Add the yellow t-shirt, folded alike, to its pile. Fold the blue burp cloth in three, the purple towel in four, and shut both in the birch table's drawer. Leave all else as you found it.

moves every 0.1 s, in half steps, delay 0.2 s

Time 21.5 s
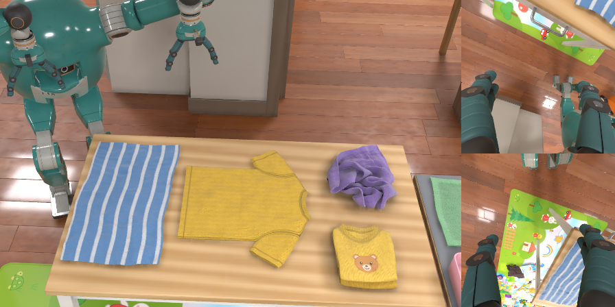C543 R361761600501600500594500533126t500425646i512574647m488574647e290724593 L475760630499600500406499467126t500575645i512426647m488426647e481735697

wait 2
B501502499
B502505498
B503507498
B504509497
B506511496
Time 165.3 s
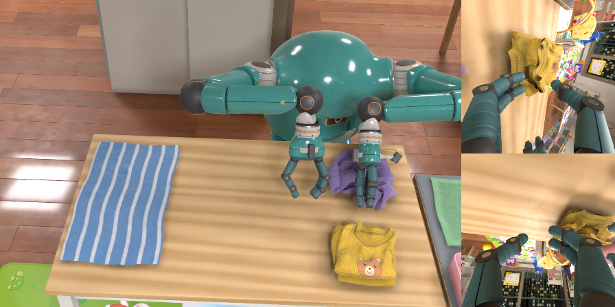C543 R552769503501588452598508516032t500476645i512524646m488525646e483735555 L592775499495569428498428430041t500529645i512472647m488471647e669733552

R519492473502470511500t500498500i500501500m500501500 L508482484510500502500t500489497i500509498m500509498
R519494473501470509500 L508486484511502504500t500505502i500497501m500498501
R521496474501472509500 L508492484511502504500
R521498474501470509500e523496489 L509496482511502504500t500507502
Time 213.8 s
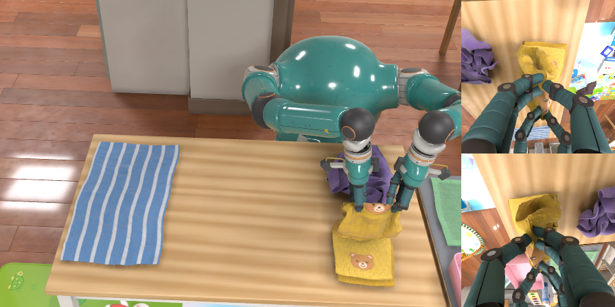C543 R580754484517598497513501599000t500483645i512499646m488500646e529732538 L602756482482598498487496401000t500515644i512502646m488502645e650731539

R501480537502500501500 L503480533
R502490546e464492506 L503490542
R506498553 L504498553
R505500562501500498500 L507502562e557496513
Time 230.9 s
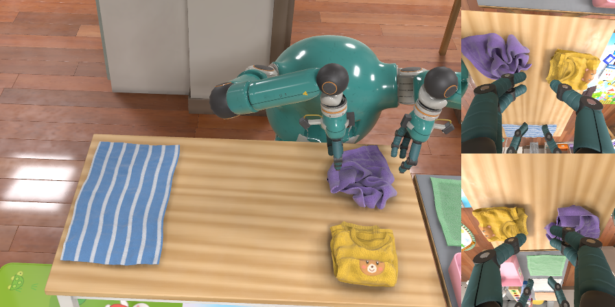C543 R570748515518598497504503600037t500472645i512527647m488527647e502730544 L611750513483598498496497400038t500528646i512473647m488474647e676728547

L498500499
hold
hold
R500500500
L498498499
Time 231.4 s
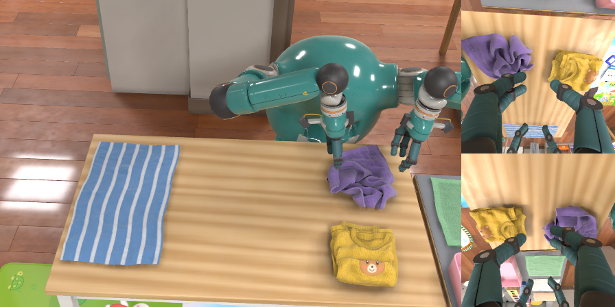C543 R570748515518598498504502600037t500472645i512527647m488527647e502730544 L610750513483599499496498400038t500528646i512473647m488474647e676728547

hold
L500500500
hold
R501500496 L501500498
R503506465496502500500 L491506467496500500500
R507514426490502503500 L483514425490500498500
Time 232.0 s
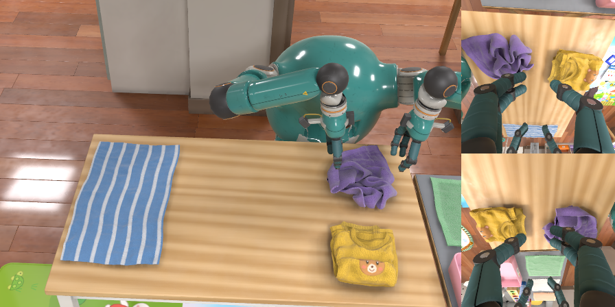C543 R570748515518598498504502600037t500472645i512527647m488527647e502730544 L610750513483599499496498400038t500528646i512473647m488474647e676728547

R507522407488502504500 L479520407488500498500
R507524407486502503500e535506487 L479522409485500499500
R509522414487502501500e534504489 L479522413485500499500
R507522419487504501500e534506489 L480522418485502499500
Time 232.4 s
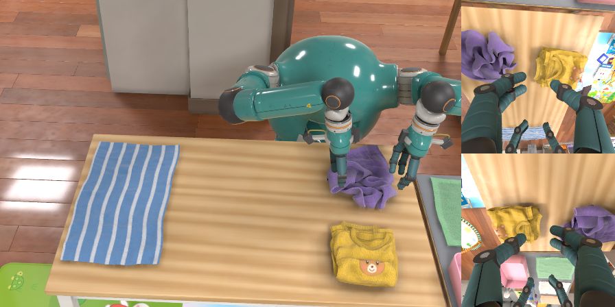C543 R571752499516598491505508600037t500472645i512527647m488527647e507731541 L607753497484598493496492400038t500528646i512473647m488474647e669729544

R505526423487504501500 L482524423485502499500
R506526427487504501500 L484526430485500499500
R508524434487502501500 L483524436485500499500
R507526441487502501500 L484526441487500500500
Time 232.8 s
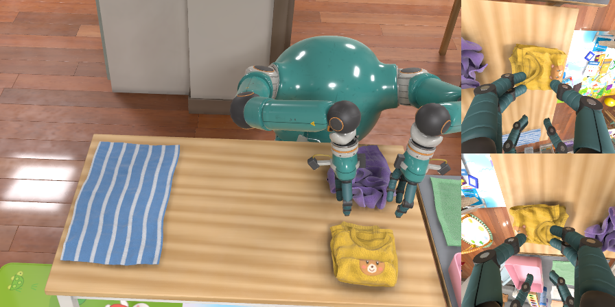C543 R573757482514597482508517598037t500472645i512527647m488527647e515733539 L603758479485597483495482402038t500528646i512473647m488474647e659732540

R508528445489504502500 L486528446487500500500
R506530449489504500500 L489528451487502500500
R508530456489502500500 L489528455487502500500
R506528462487502500500 L489530462489500500500
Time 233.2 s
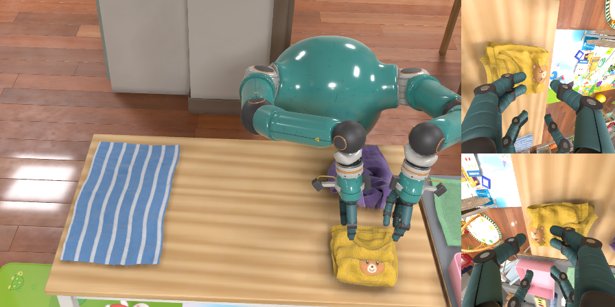C543 R574763468513596473510525596037t500472645i512527647m488527647e522736537 L599764466485595474494473404038t500528646i512473647m488474647e651735537

R506530466487502500500 L490532469489502500500
R505534470489504500500 L491534473487502500500
R507536475490504498500e496512494 L491536478489502500500
R505536481492502499500 L494536481492500499500
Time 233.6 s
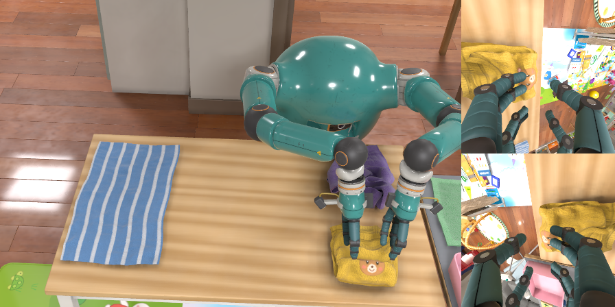C543 R576770460512593465511533594037t500472645i512527647m488527647e524740535 L597771458485593467492465407038t500528646i512473647m488474647e648739535

R501536485 L497538486
R500540489498500499500 L498538489
R501540492 L500538489
R500536494 L501538492
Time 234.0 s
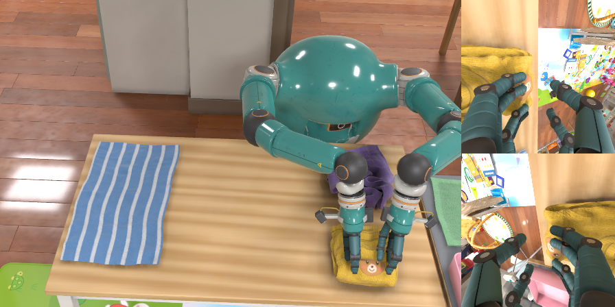C543 R576778456512591461513538592037t500472645i512527647m488527647e524744534 L596779454485591462492461408038t500528646i512473647m488474647e649743534

R500530496 L500530494
R500522496 L500522494
R500512496 L500512496
R501504496 L500504496
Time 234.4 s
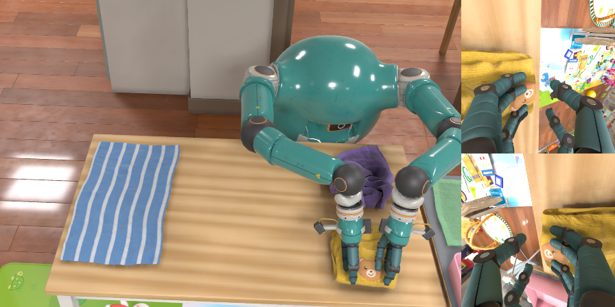C543 R576785454512591460513538592037t500472645i512527647m488527647e522748533 L596787453485591462492461408038t500528646i512473647m488474647e649747533

R501494498 L501494498
R501486498 L500484500
R498472499 L500470500
R499458502 L500458500
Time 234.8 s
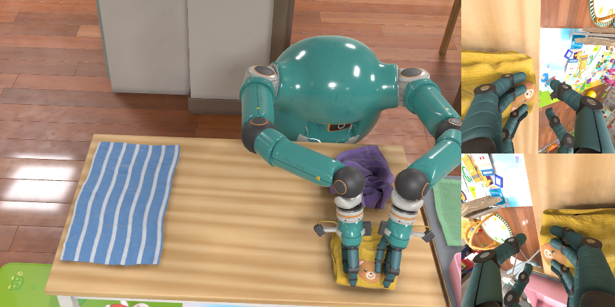C543 R576785453512591461513538592037t500472645i512527647m488527647e523749533 L596787452485591462492461408038t500528646i512473647m488474647e649748533

R499444502 L501446503
R499436502 L500438504
R499454502 L500454504
hold
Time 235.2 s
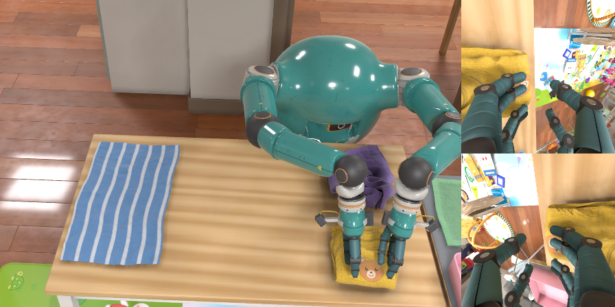C543 R576775454512591461513538592037t500472645i512527647m488527647e525745534 L596777452485591462492461408038t500528646i512473647m488474647e646744534

L501500498
hold
R499500502 L499498502
R489494517 L497498525496500499500
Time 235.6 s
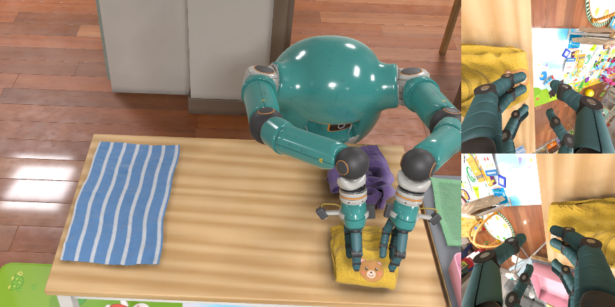C543 R576771454512591461513538592037t500472645i512527647m488527647e528742534 L596773452485591462492461408038t500528646i512473647m488474647e644741535

R474490535502500501500e444486507 L497500554495500496500
R466488545503500503500 L497500571495498496500e572482514
R465488549503498503500 L495500575495498496500
R465488547504498501500 L493500574496500494500
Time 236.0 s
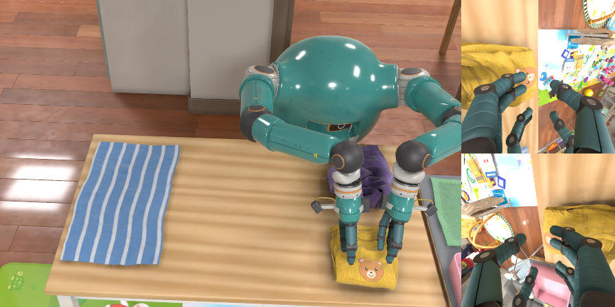C543 R572770459511591461513538592037t500472645i512527647m488527647e521741535 L596772460487591460492458409038t500528646i512473647m488474647e651740535

R466490545506498502500 L493502570496500494500
R467490541506498502500 L493500564496498494500
R471492538506498502500 L495500560498498495500
R472494534506498502500 L492500555498500495500
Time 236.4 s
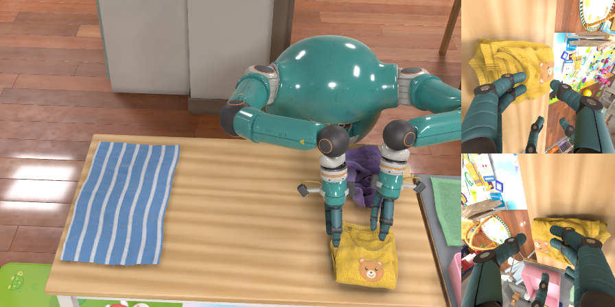C543 R565767469510593463511535593037t500472645i512527647m488527647e509739538 L595772476491589455491455411038t500528646i512473647m488474647e662736539

R474496531506498502500 L494502551498500495500
R478498526506498502500 L492510548498498495500
R480500525506498502500 L491524546498498495500
R481500523506498502500 L492540540
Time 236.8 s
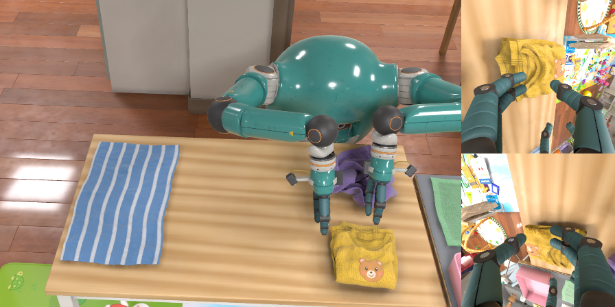C543 R559766477509594467509532594037t500472645i512527647m488527647e501738541 L593773488495588453490453412038t500528646i512473647m488474647e665734540

R481498521506498502500 L495552530499500497500e501510496
R482500519508498501500 L497556518499500497500e501510496
R484500515508498501500 L497550507e500516494
R486500514508498501500 L499544502
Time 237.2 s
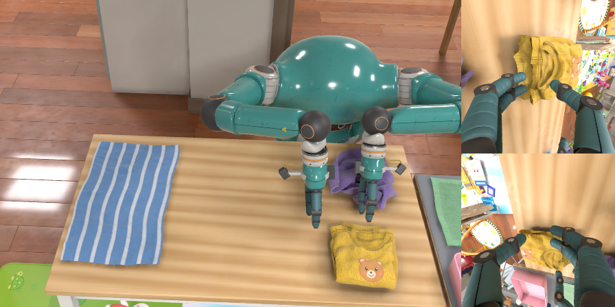C543 R555766482508595471507529596037t500472645i512527647m488527647e496738542 L592782496498587451489451413038t500528646i512473647m488474647e666735540

R488498510508498501500 L500540500
R491498507506498502500 L500530500
L500514500
hold
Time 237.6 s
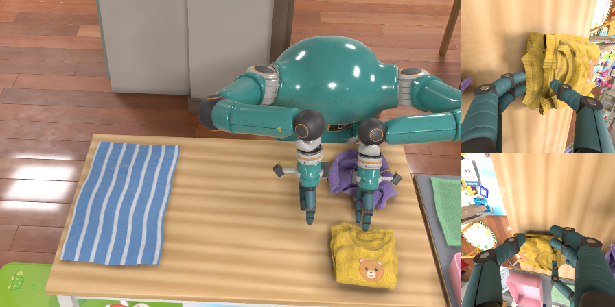C543 R552766485508597477505523597037t500472645i512527647m488527647e495739543 L592791496498587452489452413038t500528646i512473647m488474647e666738539

hold
Lm500499500
hold
L501500498
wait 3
L501508498
L501514498503500499500
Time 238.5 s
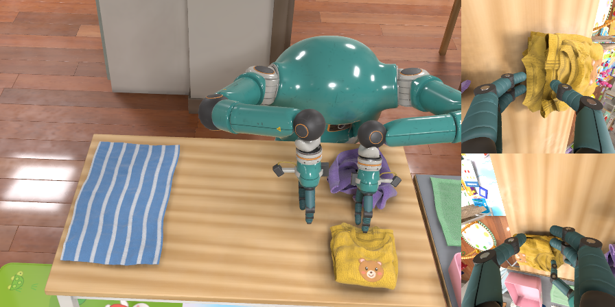C543 R552766485508597477505523597037t500472645i512527647m488527647e495738543 L592792496498587452489452413038t500528646i512473647m488473647e666739538

L501518498
L501516498502500501500
L500512500
hold
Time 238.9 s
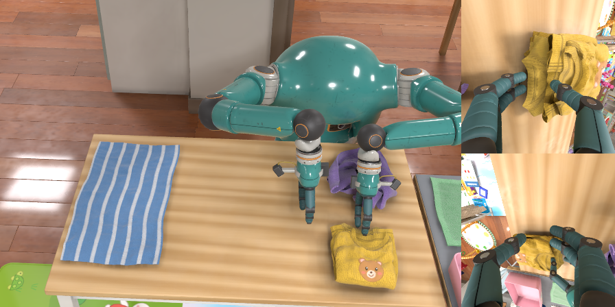C543 R552766485508597477505523597037t500472645i512527647m488527647e495738543 L592795496498588453489453412038t500528646i512473647m488473647e666741538

hold
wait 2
L498504499i500499500
hold
hold
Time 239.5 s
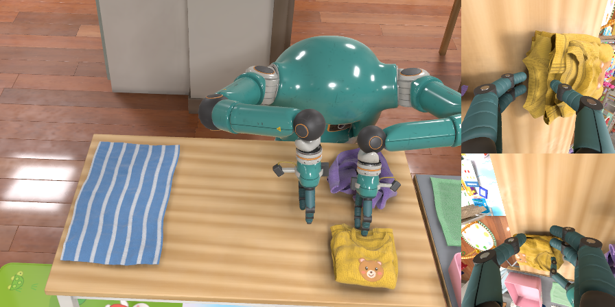C543 R552766485508597477505523597037t500472645i512527647m488527647e495738543 L592796496498588453489453412038t500528646i512473647m488473647e666741538

L501502498
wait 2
L500504500
hold
L501504498
hold
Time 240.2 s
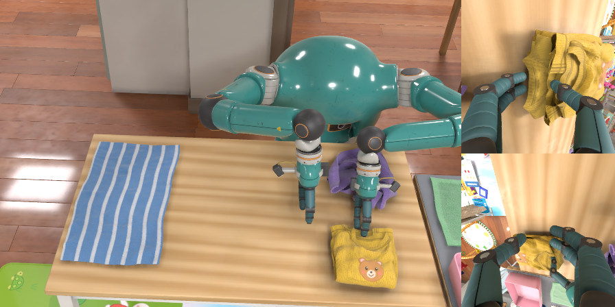C543 R552766485508597477505523597037t500472645i512527647m488527647e495738543 L592797496498588453489453412038t500528646i512473646m488473646e666742538

hold
L500502500
Li500509500m500509500
Li500512501m500513501
Li500513501m500513501
Li500512500m500511500
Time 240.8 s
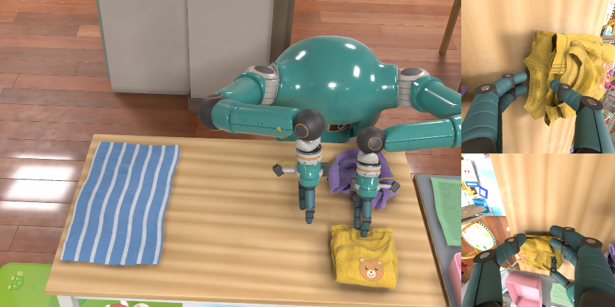C543 R552766485508597477505523597037t500472645i512527647m488527647e495738543 L592797496498588453489453412035t500528646i512476646m488477646e666742538

hold
hold
hold
hold
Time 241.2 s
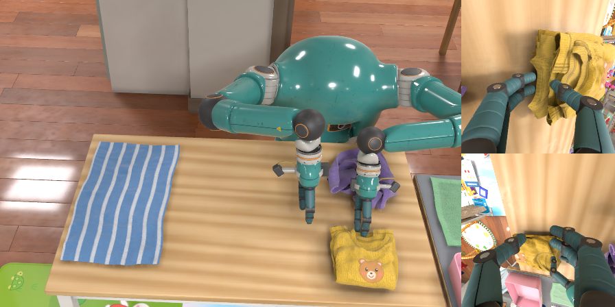C543 R552766485508597477505523597037t500472645i512527647m488527647e495738543 L592797496498588453489453412023t500529646i512489647m488489647e666742538

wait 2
L500500504t500494500i500485500m500485500
L501496509i500482499m500482499
L500494506t500493500i500481499m500482499
L500490504t500497499i500493499m500488499
L499482504t500500499i500501501m500499501
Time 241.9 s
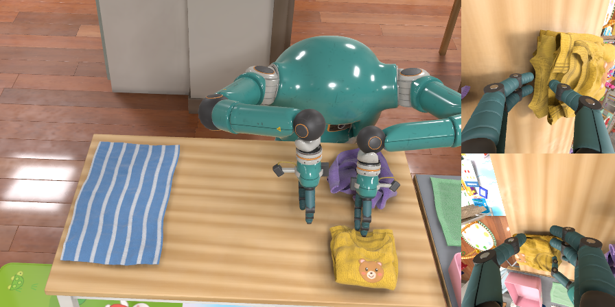C543 R552766485508597477505523597037t500472645i512527647m488527647e495738543 L592796497498588453489453412027t500525646i512481647m488481646e667742538

L499474502503500499500t500502500i500504501m500504501
L499466497504500500500
L499464497504500500500i500502500m500504500
L499466497504500500500
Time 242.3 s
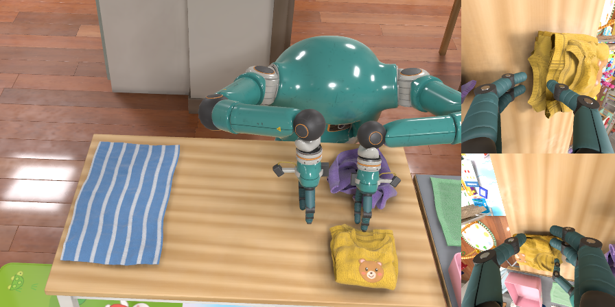C543 R552766485508597477505523597037t500472645i512527647m488527647e495738543 L592793498498589454489454412032t500523645i512475647m488473647e666740538

L500470496506500500500
L497482490509500499500
L496490483511500500500
L497492473513500500500
